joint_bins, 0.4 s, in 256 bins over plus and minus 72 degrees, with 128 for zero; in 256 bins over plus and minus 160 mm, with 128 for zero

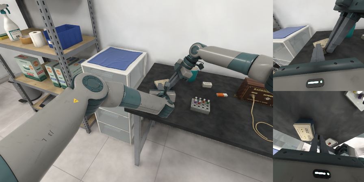R joints 89 49 -95 73 112 -67 -63, 734 -328 70, 15 43 -89, -98 17 -8, 9. L joints 87 -20 -125 67 -166 64 119, 762 -291 70, 93 -27 -25, -28 -96 0, 0. Torso joints 631. Camera 135 -19 568, 76 -15 -63, -20 -98 0

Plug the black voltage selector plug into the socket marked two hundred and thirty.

144 107 111 123 103 107 142 0 128 128 128 128 128 128 128 0 127
